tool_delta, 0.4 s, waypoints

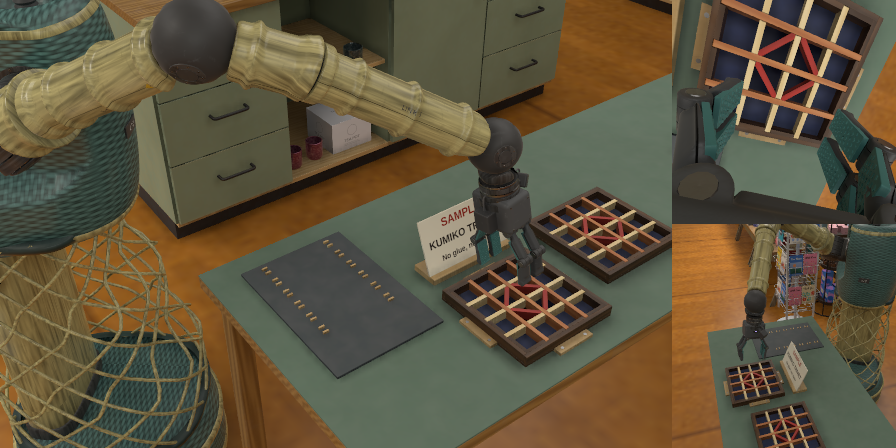R 269 860 1046, 19 98 -4, 59 -15 -79, 82. Base. Camera 982, -2 59 81, 100 3 0

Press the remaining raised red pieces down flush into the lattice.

R450492434480516500530 B500500500
